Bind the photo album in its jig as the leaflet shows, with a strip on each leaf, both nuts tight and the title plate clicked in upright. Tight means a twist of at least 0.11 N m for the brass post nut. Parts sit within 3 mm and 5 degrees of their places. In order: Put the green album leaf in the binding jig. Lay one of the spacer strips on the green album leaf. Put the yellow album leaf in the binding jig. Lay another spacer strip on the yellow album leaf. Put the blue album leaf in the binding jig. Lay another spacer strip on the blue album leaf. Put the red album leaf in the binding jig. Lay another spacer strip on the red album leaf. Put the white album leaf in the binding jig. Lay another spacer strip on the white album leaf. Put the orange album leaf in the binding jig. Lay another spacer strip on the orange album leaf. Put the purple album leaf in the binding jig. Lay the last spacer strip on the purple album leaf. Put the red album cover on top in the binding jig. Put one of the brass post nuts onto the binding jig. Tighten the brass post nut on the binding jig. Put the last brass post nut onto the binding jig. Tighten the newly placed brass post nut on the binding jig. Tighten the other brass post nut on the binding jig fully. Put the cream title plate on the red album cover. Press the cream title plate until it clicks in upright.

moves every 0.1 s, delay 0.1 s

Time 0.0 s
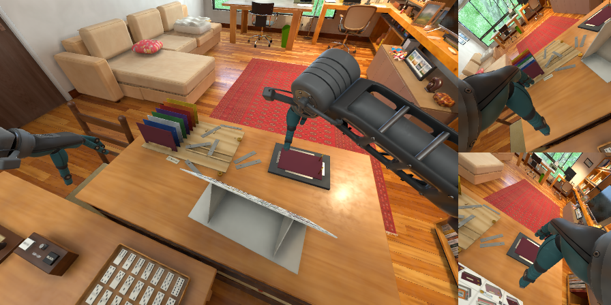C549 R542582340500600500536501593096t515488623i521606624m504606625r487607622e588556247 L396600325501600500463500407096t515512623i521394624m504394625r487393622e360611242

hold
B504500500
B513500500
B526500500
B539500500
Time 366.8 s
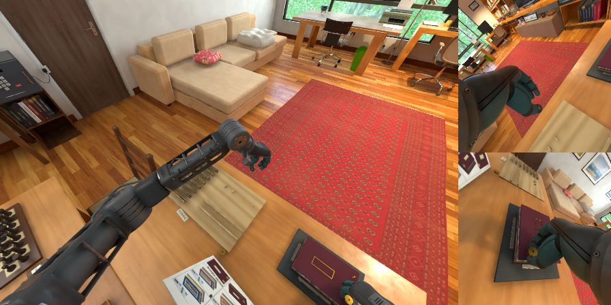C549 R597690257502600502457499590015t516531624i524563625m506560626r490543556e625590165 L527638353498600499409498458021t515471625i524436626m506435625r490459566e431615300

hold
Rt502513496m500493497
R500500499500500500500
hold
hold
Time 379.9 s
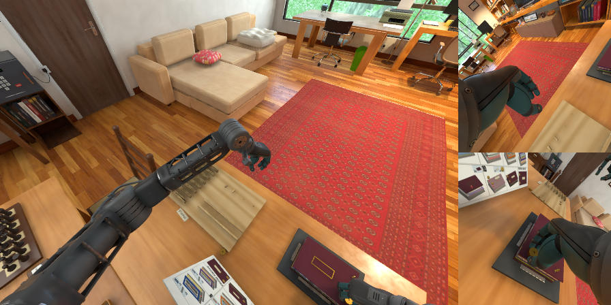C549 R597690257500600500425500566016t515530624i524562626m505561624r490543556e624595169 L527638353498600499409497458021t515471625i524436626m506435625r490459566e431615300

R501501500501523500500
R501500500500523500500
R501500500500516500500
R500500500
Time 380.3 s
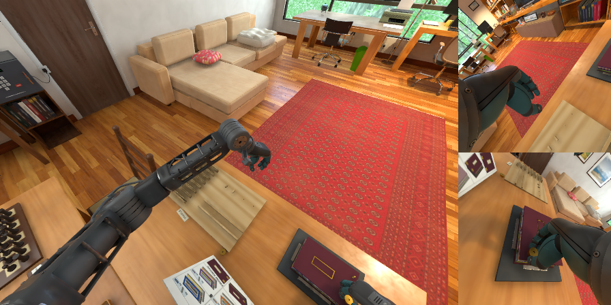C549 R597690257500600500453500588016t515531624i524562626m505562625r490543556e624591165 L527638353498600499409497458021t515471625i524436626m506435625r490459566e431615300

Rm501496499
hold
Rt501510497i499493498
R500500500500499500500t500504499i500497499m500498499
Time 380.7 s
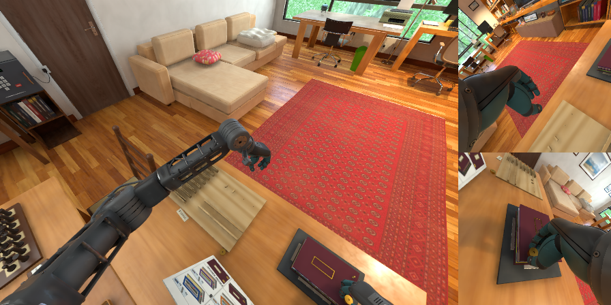C549 R597690257500600500459500591016t515531624i524562626m506562625r490543556e624591165 L527638353498600499409497458021t515471625i524436626m506435625r490459566e431615300

R500500500500498500500t500499500i500501500m499500500
R500501499500491500500t500497500i500503500m499503500
R500501499500482500500t500495500i499505500m499505500
R500501500500477500500t500493500i499508500m500507500r500499504
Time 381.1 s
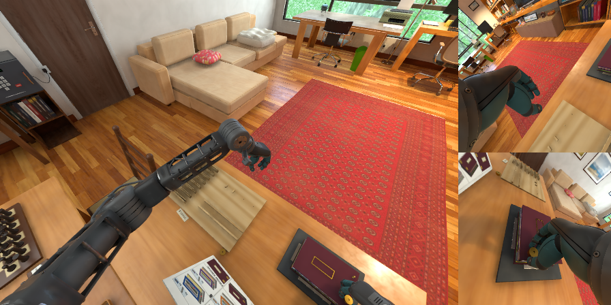C549 R597690257500600500450500587021t515528624i524564626m505564625r490543556e624591165 L527638353498600499409497458021t515471625i524436626m506435625r490459566e431615300

R499500501500475500500t500496501m501507500r500498506
R500499501500469499500t500498500i500504500m501504500r500497507
R500500500499457499500i501500500m501501500r500499505
R500500501499448500500r500500504
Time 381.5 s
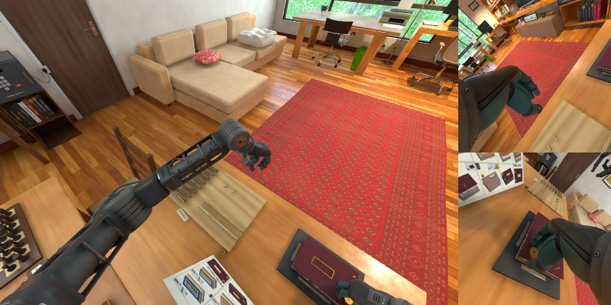C549 R597690257500600500419500559033t515523624i523571626m506571625r490540562e624595168 L527638353498600499409497458021t515471625i524436626m506435625r490459566e431615300

R499500501499444500500i500499500e496526538
R499500501500443500500r500500502
R500500501500443499500
R500500500499443499500
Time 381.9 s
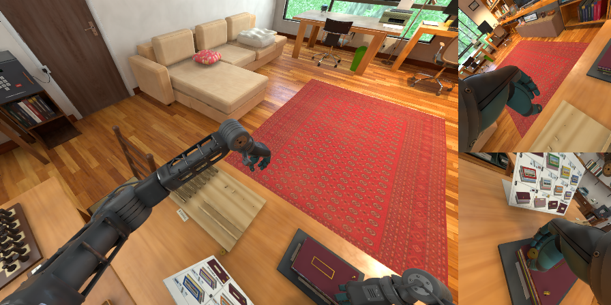C549 R596690257499600501401499483032t515523624i524570626m507571625r490540566e623605182 L527639353498600499409497458021t515471625i524436626m506435625r490459566e431615300

R500500500499443498500
R500500500499443498500
R500500500499443498500
R501500500499443499500
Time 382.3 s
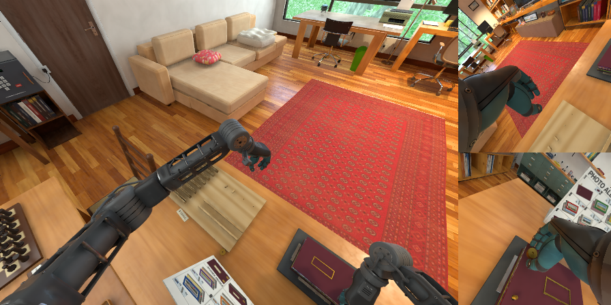C549 R596690257499600501445500416032t515523624i524570626m507571625r490540566e619611197 L527639353498600499409497458021t515471625i524436626m506435625r490459566e431615300

R501500501500443499500
R501500500500443498500
R500500500500443498500
R500500500500443499500
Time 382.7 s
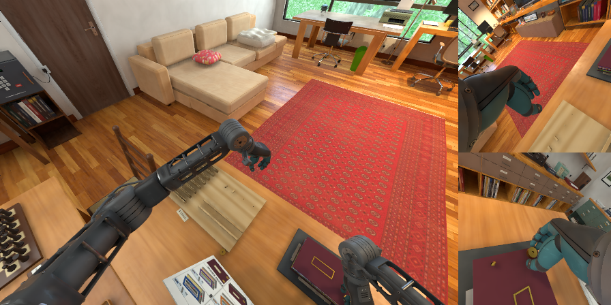C549 R596690257499600500524500403032t515523624i524570626m507571625r490540566e617611205 L527639353498600499409497458021t515471625i524436626m506435625r490459566e431615300

R501500500500443499500
R501500500500444499500t500501500i500498499m500499500
R500500500500444499500t500505499i500496499m500497499r500500499
R499500500500454500500t500501500i500498500m500499500r500499500
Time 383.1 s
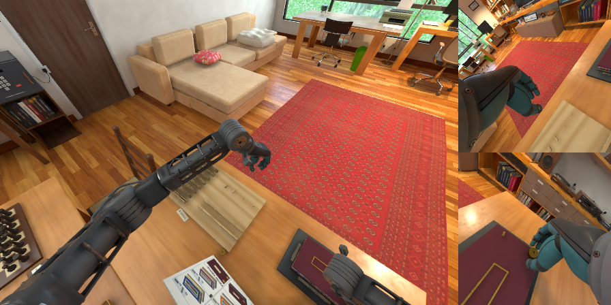C549 R597690257500600500587500451031t515524624i524569625m507570625r490540566e620607203 L527639353498600499409497458021t515471625i524436626m506435625r490459566e431615300

R500500500500475500500t500505499i500497499m500498499r500500499
R500500500t500500501i500500501m500499501r500500501
Rt500502500i500499500m500499500r500501500
Rt500500501i500499501m500498501r500500501
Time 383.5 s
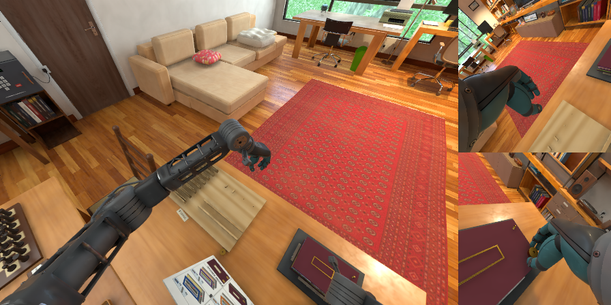C549 R596690257500600500598500482025t515527624i524567625m507568625r490540566e622603199 L527639353498600499409497458021t515471625i524436626m506435625r490459566e431615300

Rt500503500i500495500m500495500
Rt500503500i500495500
Rt500504500i500494500m500495500
Rt500504500i500499500m499500500
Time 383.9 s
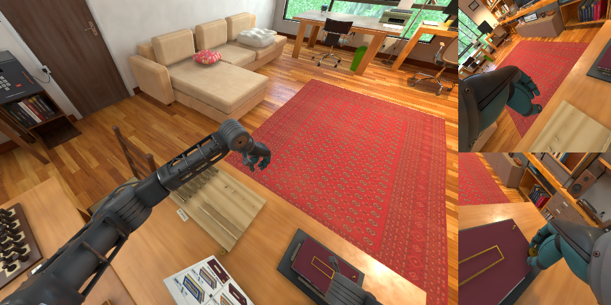C549 R597690257500600500598500481019t515529624i524563626m507564626r490540566e622603199 L527639353498600499409497458021t515471625i524436626m506435625r490459566e431615300

Rt500504499i499497499m500498499r500500499
Rt501509498i499495498m500495498r500500497
Rt501513496i499492497m500492497
R500500500500510500500r500500497
R500500500500532500500t501513496i499491498m499492497r500500497e495507514
R499500500500549500500r500500497
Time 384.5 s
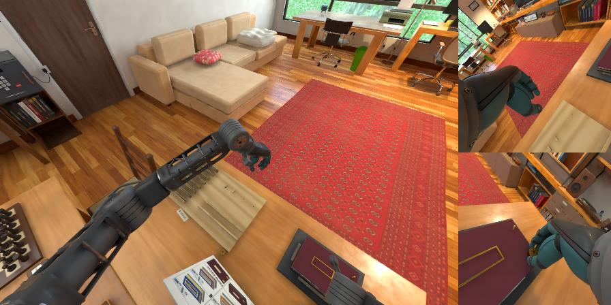C549 R597690257500600500597500476016t515531624i524562625m506563625r490540563e622604199 L527639353498600499409497458021t515471625i524436626m506435625r490459566e431615300

R499500501500556500500t502513496r500500497
R499501500500557501500i498492497r500500497
R499500500500556501500
R499500499500556501500r500501497
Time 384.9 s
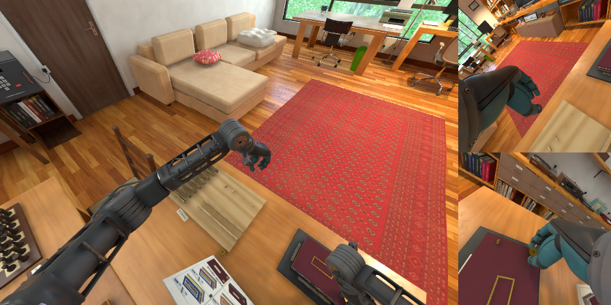C549 R597690257500600501554500416015t514531624i525562626m505562625r490540560e618609205 L527638353498600499409497458021t515471625i524436626m506435625r490459566e431615300

R499501499500556500500
R499501499500556500500
R499501499500556501500m501496498r500501499
R499501499501557501500e508494477
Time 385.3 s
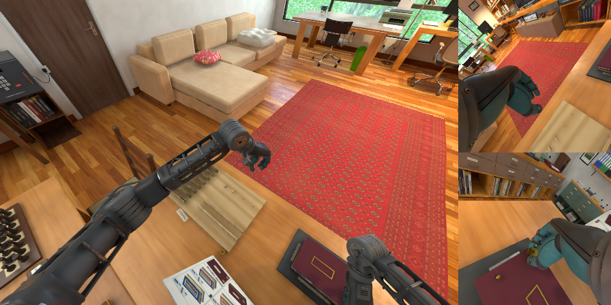C549 R597690257501600500476500403015t515531624i525562625m505561625r490541557e617612203 L527638353498600499409498458021t515471625i524436626m506435625r490459566e431615300

R499501499501557500500
R500501499500556500500
R499501499500556501500
R499501499501556501500
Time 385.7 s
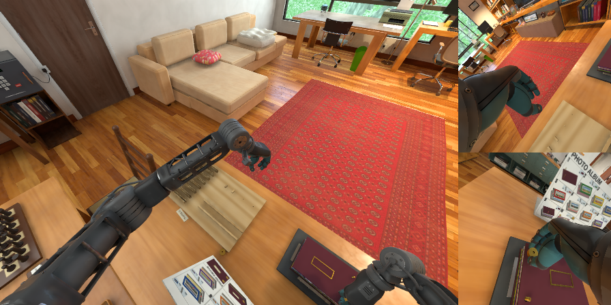C549 R597690257501600500413501451016t514530624i525561625m506561624r490542556e621609192 L527638353498600499409498458021t515471625i524436626m506435625r490459566e431615300

R500501499501556500500
R500501499501556500500t503515496m500496499r500501500
R500501499501556500500
R500500499502550500500
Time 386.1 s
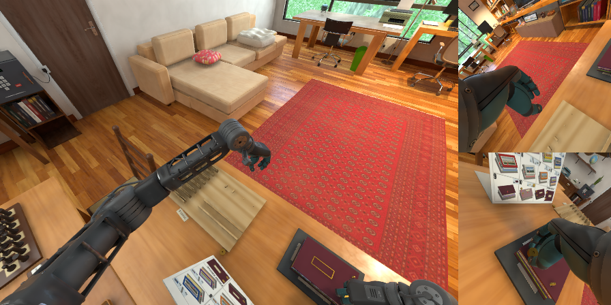C549 R597690257500600499405501530016t514531624i525561625m506562624r490542556e624601175 L527638353498600499409498458021t515471625i524436626m506435625r490459566e431615300

R500501499502538500500
R499501499501528500500
R500501499500524500500t504513496i497491497m500494498
R499501499500523500500
